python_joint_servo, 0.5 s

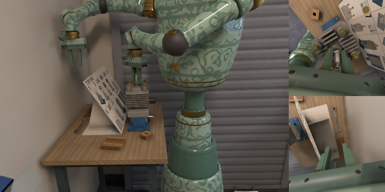R joints 111 68 -124 102 -111 87 138, 419 -403 321, 0 0 -100, 74 -68 0, 30. L joints 59 -18 -92 87 99 -118 -34, 228 -168 231, 0 0 -100, 4 -100 0, 20. Torso joints 497. Base. Camera 873 639 485, -62 -72 -31, -75 66 -4
right.servo_j([1.945, 1.184, -2.164, 1.779, -1.942, 1.524, 2.414])
right.gripper.move(0.030)
left.servo_j([1.037, -0.311, -1.609, 1.523, 1.722, -2.061, -0.595])
left.gripper.move(0.020)
torso.move(0.497)
base.move(0.000, 0.000, 0.000)

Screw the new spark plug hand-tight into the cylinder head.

right.servo_j([1.943, 1.183, -2.164, 1.775, -1.941, 1.522, 2.411])
left.servo_j([0.985, -0.315, -1.573, 1.517, 1.696, -2.128, -1.516])
left.gripper.move(0.016)
